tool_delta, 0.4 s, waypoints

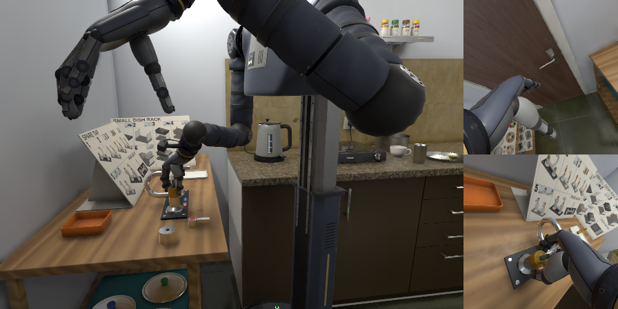R -196 310 863, 0 100 -1, -73 1 69, 41, tips 15 19 124, 24 75 126, 6 75 125, -10 41 65, -22 40 59. L -145 16 376, 0 100 0, 94 0 35, 96, tips 15 12 123, 21 -106 124, 4 -106 125, -13 -107 122, -28 -104 102. Base. Camera 392, 0 22 98, 100 1 0

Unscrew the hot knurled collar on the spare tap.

R501499500499499518497t500502500i500497499m500500500r500500499l500500499 L500500500 B500500500
